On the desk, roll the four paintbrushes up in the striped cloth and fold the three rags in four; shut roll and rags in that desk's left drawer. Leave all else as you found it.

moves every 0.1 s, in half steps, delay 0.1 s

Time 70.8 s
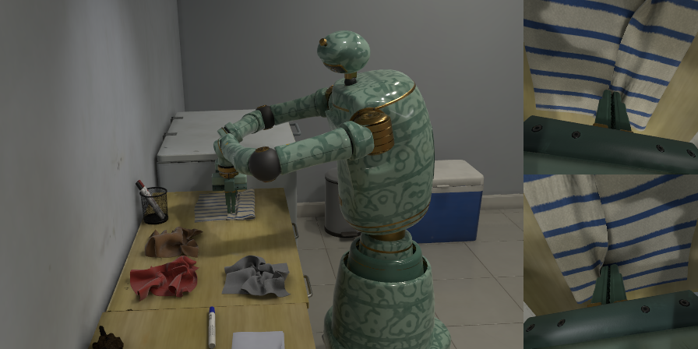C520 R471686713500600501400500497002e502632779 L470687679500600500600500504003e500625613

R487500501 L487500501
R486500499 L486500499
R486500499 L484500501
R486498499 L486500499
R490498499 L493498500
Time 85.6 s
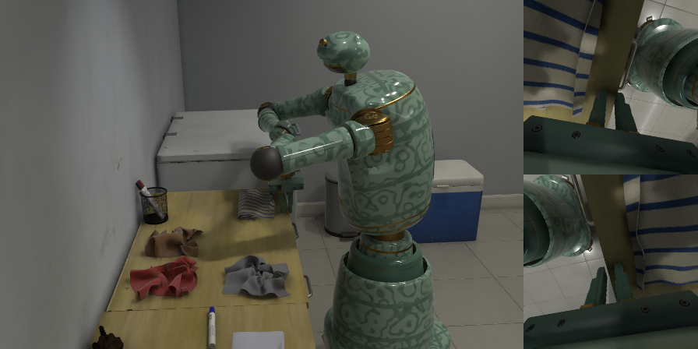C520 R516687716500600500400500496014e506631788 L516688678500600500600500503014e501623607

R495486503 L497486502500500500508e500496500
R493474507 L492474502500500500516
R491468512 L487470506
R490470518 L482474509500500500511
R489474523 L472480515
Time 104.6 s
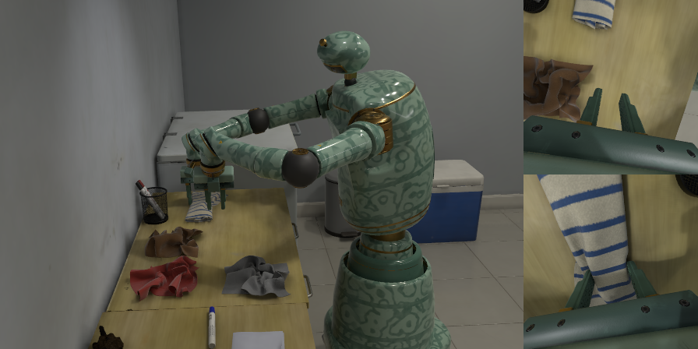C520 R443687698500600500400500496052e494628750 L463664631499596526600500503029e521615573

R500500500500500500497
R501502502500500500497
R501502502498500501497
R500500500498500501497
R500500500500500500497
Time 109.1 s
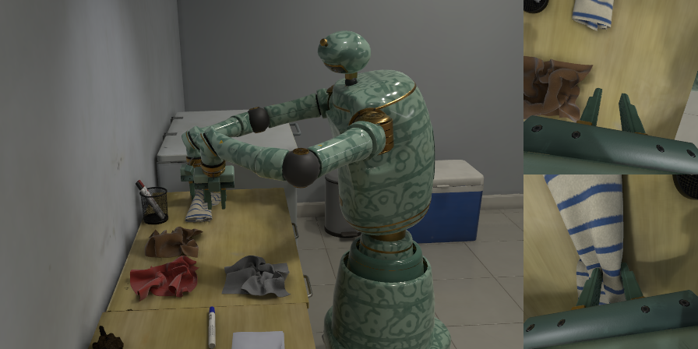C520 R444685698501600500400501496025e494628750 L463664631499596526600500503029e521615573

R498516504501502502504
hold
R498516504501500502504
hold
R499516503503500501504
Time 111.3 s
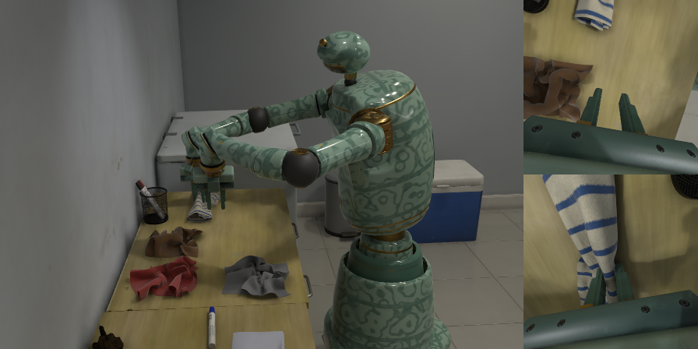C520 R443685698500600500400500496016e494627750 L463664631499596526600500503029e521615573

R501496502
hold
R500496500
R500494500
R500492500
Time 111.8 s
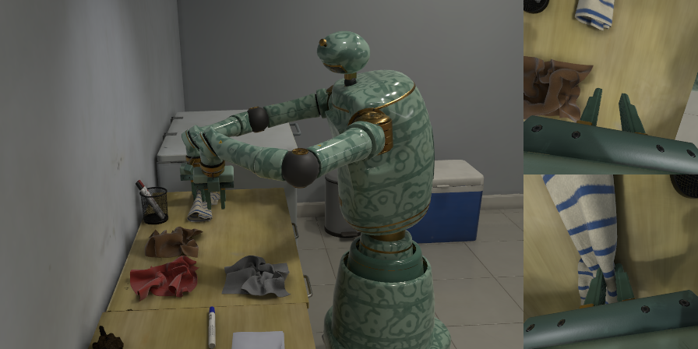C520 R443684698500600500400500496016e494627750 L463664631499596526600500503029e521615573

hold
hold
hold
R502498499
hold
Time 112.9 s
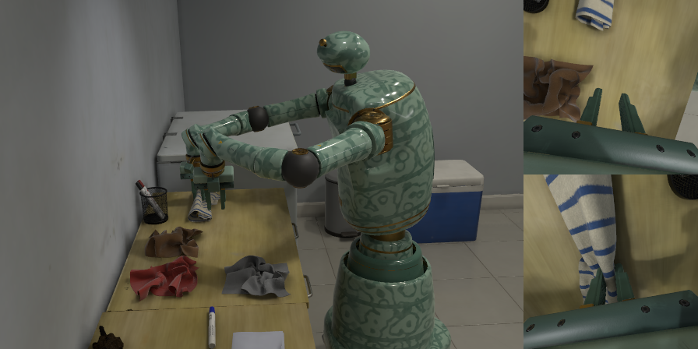C520 R443683698499600501400499496016e494626751 L463664631499596526600500503029e521615573

R503486501500500507500
R500486500500500507500
R502484499500500507500
R503480501500500512500
R503478501499500514500
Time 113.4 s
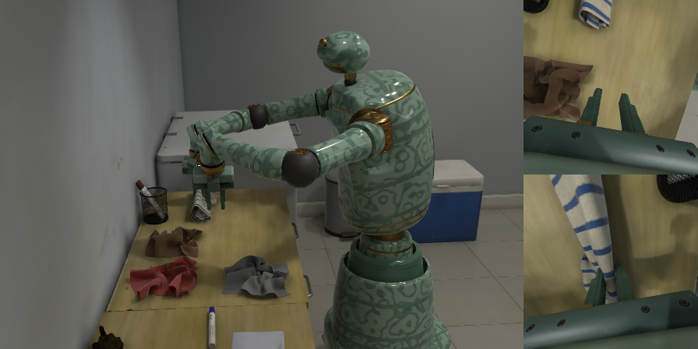C520 R443679698492600500400492496016e494625755 L463664631499596526600500503029e521615573

R503476501499500517500
R503476501499500517500
R504474500499500517500
R504474500501500516500
R504474500501500516500
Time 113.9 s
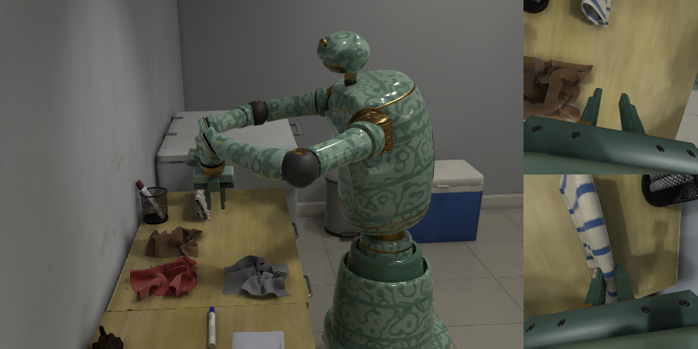C520 R444673698476597499403476496016e494623762 L463664631499596526600500503029e521615573

R504476500499500514500
R503484501499500510500
R501492502500500504504
hold
hold
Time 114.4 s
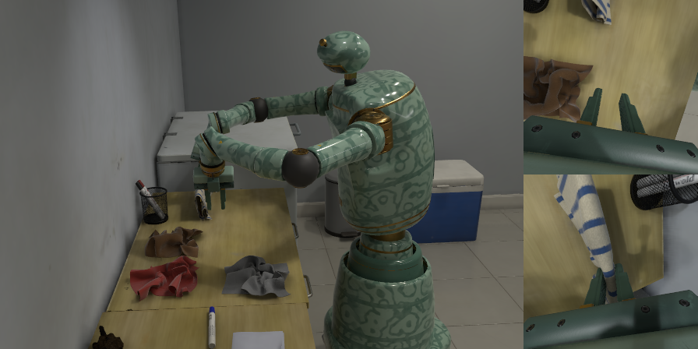C520 R445668698466594499406466496015e494621765 L463664631499596526600500503029e521615573

hold
hold
hold
R497496499498500513500
R494494499499500524500
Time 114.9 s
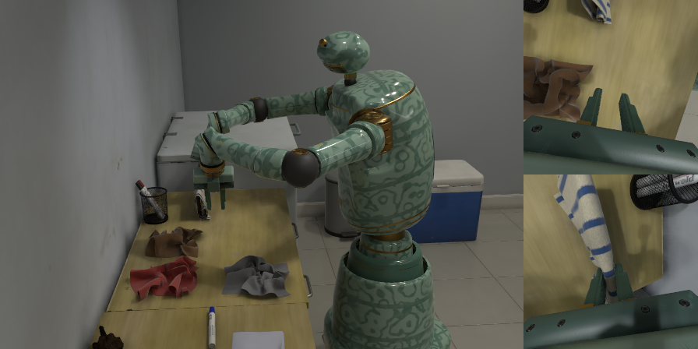C520 R444668698466594499406466496015e494621765 L463664631499596526600500503029e521615573

R493492500499500529500
R493492500499500529500
R494494501499500529500
R493494500499500529500
R496492500499500529500
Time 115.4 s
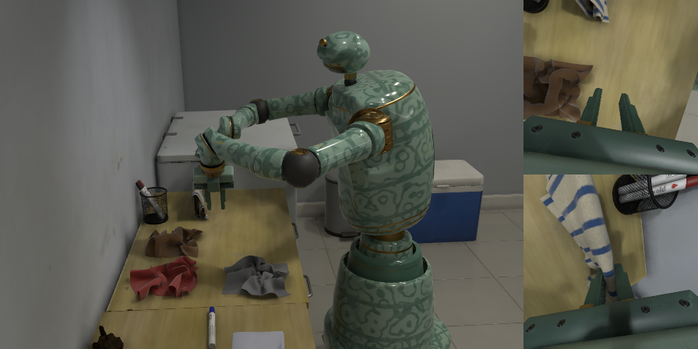C520 R442667698443582498418443497015e496624769 L463664631499596526600500503029e521615573

R500494500500500526500
R509502499501500516500
R514508501
R520512502
R523514500
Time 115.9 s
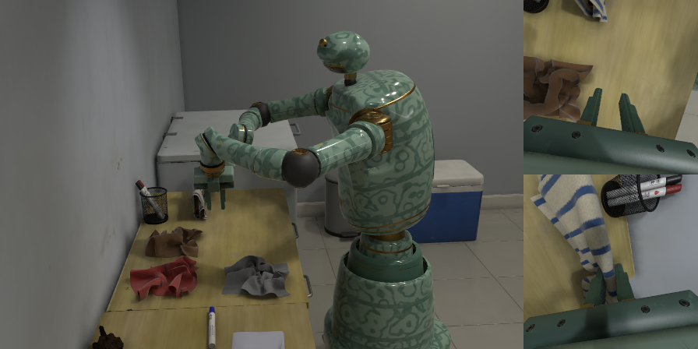C520 R443667698429571498429429498015e497628771 L463664631499596526600500503029e521615573

R524516501
R524514501
R526514500
R526516500
R526514500
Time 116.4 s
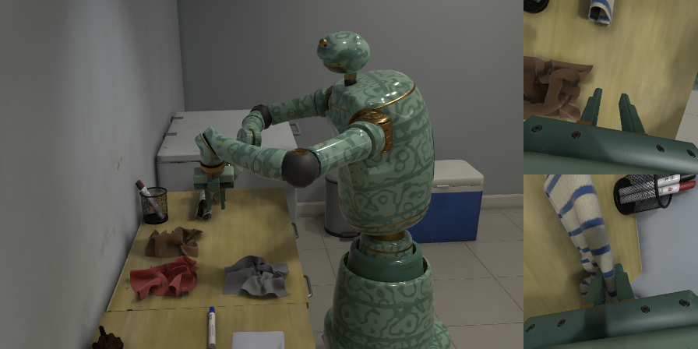C520 R449671699430571498429430498015e498630772 L463664631499596526600500503029e521615573

R529514501
R529514501
R526512500
R516506499
hold
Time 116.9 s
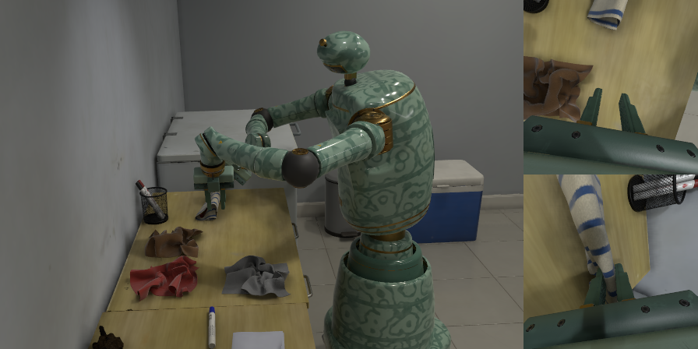C520 R457676699430571498429430498015e499634773 L463664631499596526600500503029e521615573

hold
hold
hold
hold
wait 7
R513488502500500488500
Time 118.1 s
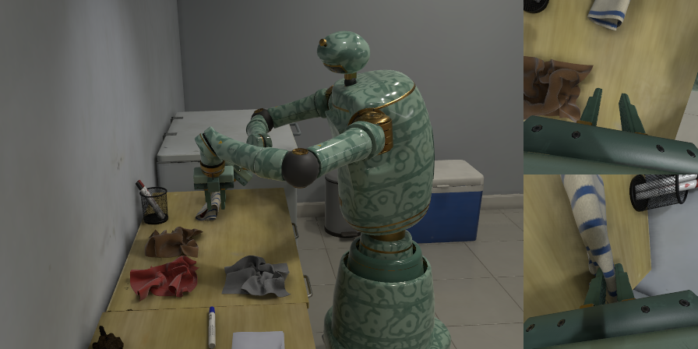C520 R457676699430571498429430498015e499634773 L463664631499596526600500503029e521615573

R526476500499500475500
R532470502500500469500
R533472501502500468500
R533474501502500468500
R533476501500500469500
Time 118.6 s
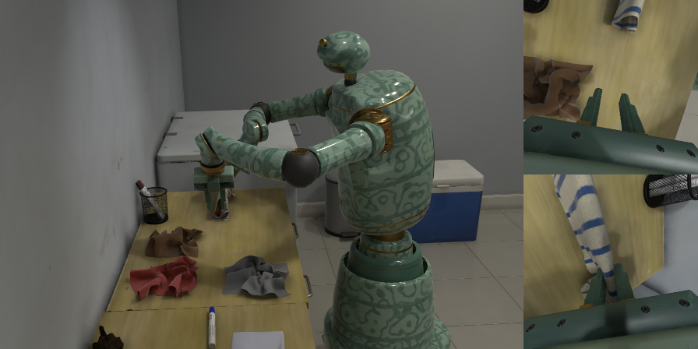C520 R464670699448585498415448497015e498628773 L463664631499596526600500503029e521615573

R538482500500500469500
R540488501501500471500
R540494501501500471500
R540498501501500471500
R543498502501500471500
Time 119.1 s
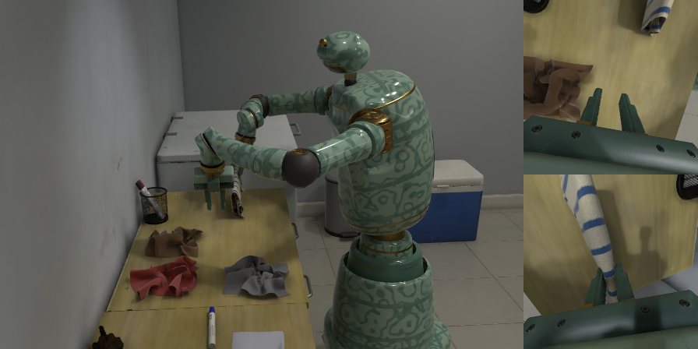C520 R474667699474596499404474496015e496620772 L463664631499596526600500503029e521615573

R543498502501500471500
R538500500501502471500
R528506499499502472500
R510512501501500478500
R497518502499500484500
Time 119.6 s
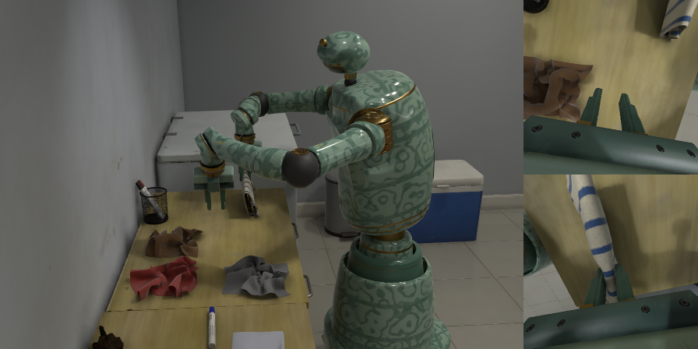C520 R484668700500600500400500497015e496618771 L463664631499596526600500503029e521615573

R484522501500500488500
R474524500499500491500
R469524500
R469524500499500503500
R471520499501500506500
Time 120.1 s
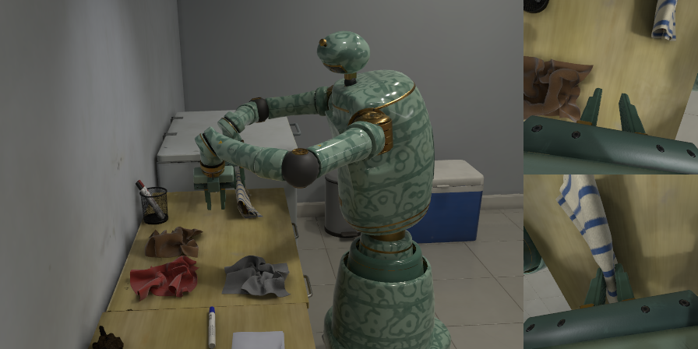C520 R477674700508600500400508497015e496622769 L463664631499597526600500503029e521615573

R476520499501500506500
R483516499500500507500
R488514500498500508500
R496514500500500507500
R500512500500500507500
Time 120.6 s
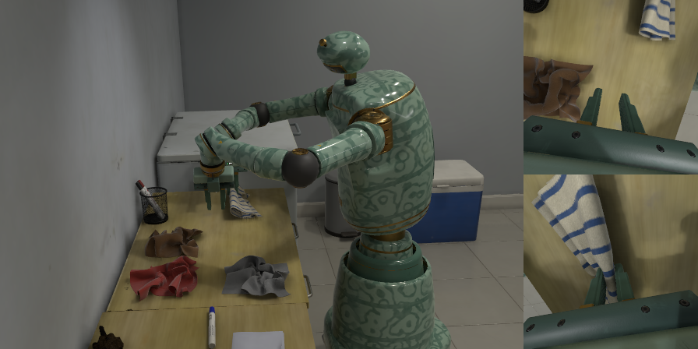C520 R472680699502600500400502497015e496627768 L463664631499596526600500503029e521615573

hold
hold
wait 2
R498504501
R497510502
R496512500
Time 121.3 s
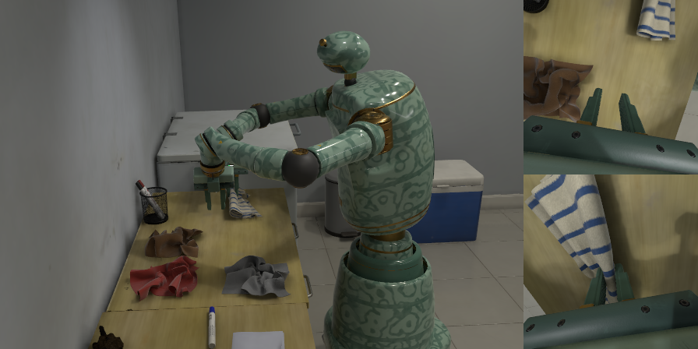C520 R472681699500600500400500497015e496628768 L463664631499596526600500503029e521615573

R497510499500500500490
R499506498
R500502500500500500515
hold
hold
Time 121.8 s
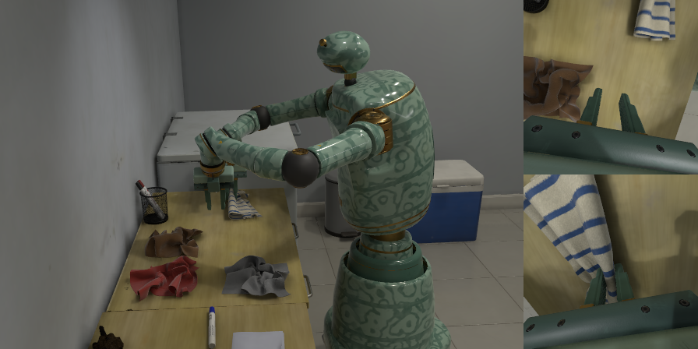C520 R471684699500600500400500496021e497630767 L463664631499596526600500503029e521615573

hold
R501498502500500500515
hold
R502498499500500500515
hold
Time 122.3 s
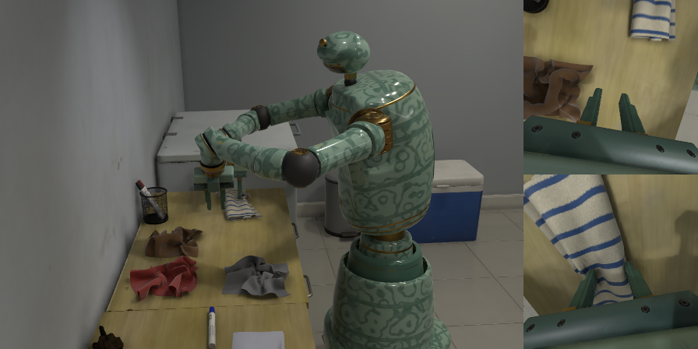C520 R471684700500600500400500497045e497630768 L463664631499596526600500503029e521615573

hold
hold
R501482502 L510502513496500500500
R499464503 L520506525493500500500
R500458504 L524506532493500500500
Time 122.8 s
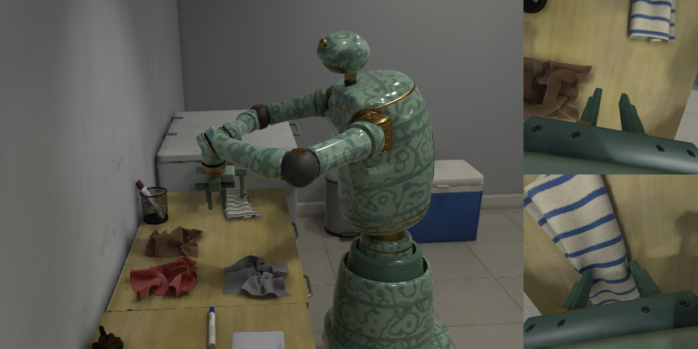C520 R471681699500600500400500496060e496629768 L464664633499597524600500503029e520615573

R502460503 L524506532493500500500
R504462507 L527508535493500500500
R509470511500500500495 L530510540490500499500
R516480518 L535510549490500499500
R523490526500500500495 L540512557490500499500
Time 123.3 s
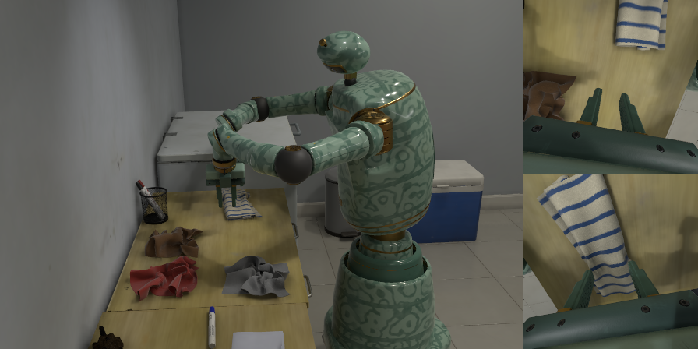C520 R472672702500600500400500497055e496622770 L471667643499599517600500503029e517614576

R531498530 L543514563488500500500
R534502533500500500495 L548516567487500498500
R534504536e516510537 L549516568488500500500
R534506536500500500495 L548516569490500499500
R534506533 L548516569490500499500
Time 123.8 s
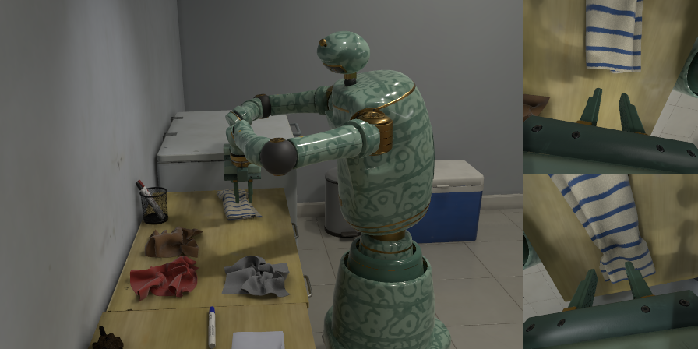C520 R480672710500600500400500497040e499622780 L483671661499600506600501504029e508612588

R532504532502500499495 L544514564490500499500
R521502522 L529508539493500500500
R509500506499500498495 L510502513
hold
hold
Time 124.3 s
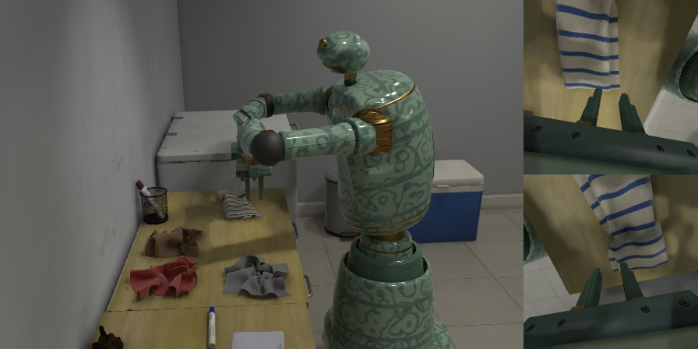C520 R485673716500600500400500496030e503622787 L490674672500600500600500504029e502610601

R497512502 L500510507500490500500
R494524501500500500496 L498524513500482500497
R494530501 L497530514500478500500
R494530501 L497528514500476500497
R494528501501500502500 L499528514500478500500
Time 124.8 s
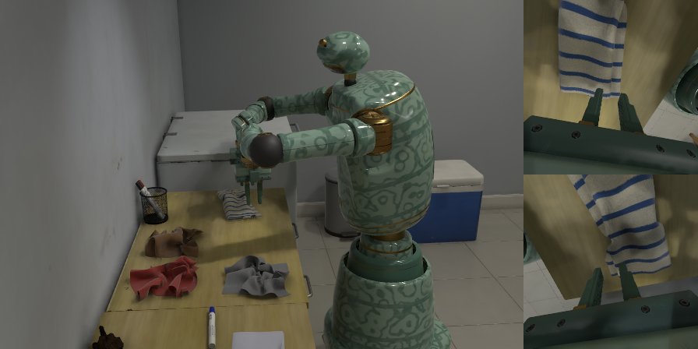C520 R484678716500600500400500497026e503625786 L489679675500600500598500517023e501613604

R494528501 L498530513500480500500
R496524500 L498524508500486500500
R500518500500500500497 L499518503
R503516501 L503516501
R503516501 L502518499
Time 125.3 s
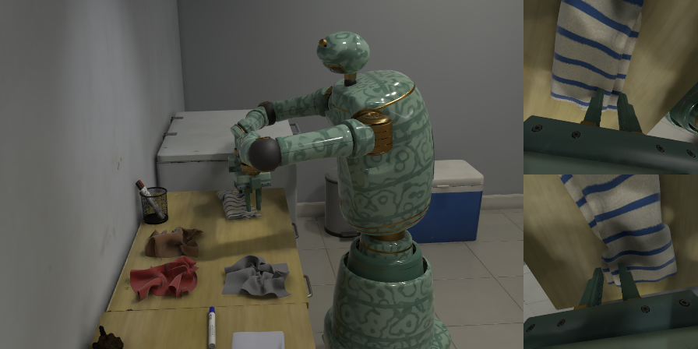C520 R483685716500600500400500497023e504630786 L489685677500600500596500530023e500616607

R500510500 L502518499
R497504499
hold
hold
hold
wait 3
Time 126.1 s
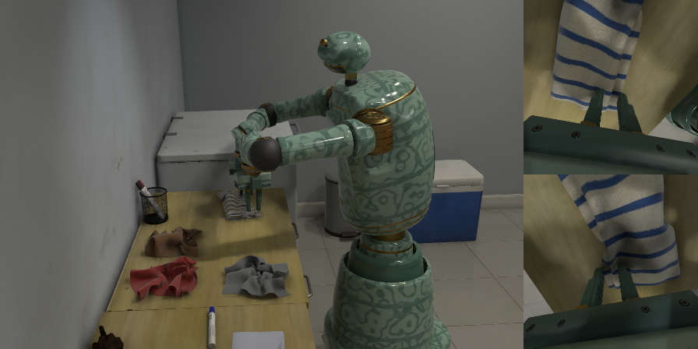C520 R483687716500600500400500497023e504632786 L489685677498600499595502530023e500616607

R497500499
hold
hold
R498500501
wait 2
R500502500 L502512499
R500504500 L502508499
R498506501 L503506501
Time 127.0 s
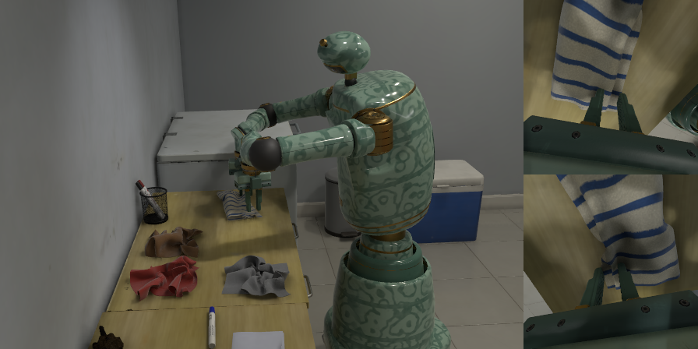C520 R483687716500600500400500497023e504632786 L489685677499600499596501530023e500616607

R500506500
R500504500 L502504499
R500504500
R500506500
hold
hold
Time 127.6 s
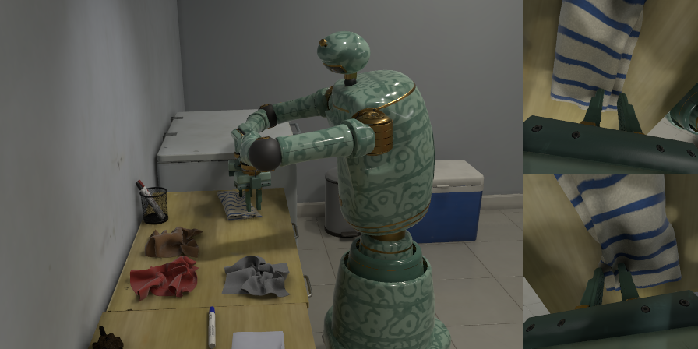C520 R482688716500600500400500497023e505633786 L489685677499600499596501529023e500616607

R500506500500500500495 L502504499502500499497
R500504500
L502506499
hold
L503504501
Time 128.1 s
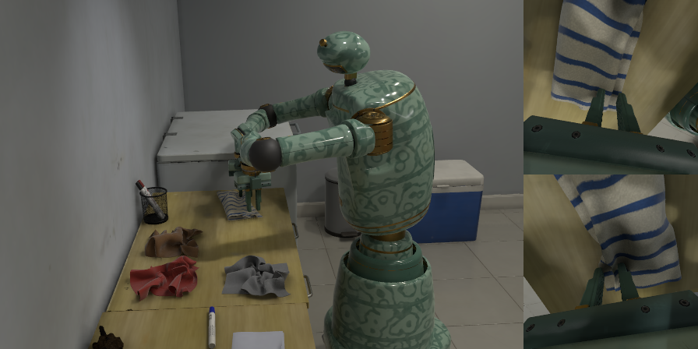C520 R482688716500600500400500497023e505633786 L489685677499600500596501530020e500617607

R500506500
hold
hold
R500504500500500500497 L502504499499500498496
hold
